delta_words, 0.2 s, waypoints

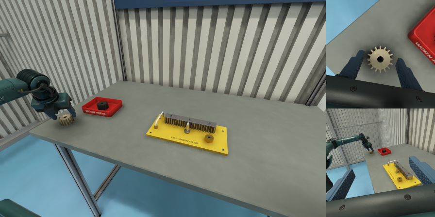R 325 88 155, -81 7 58, 57 -10 82, 110. L -430 341 506, -12 90 41, 96 0 28, 64. Base. Camera 382, 0 52 86, 100 0 0

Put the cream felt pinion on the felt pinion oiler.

L down 15 tipaway 0 B500500500
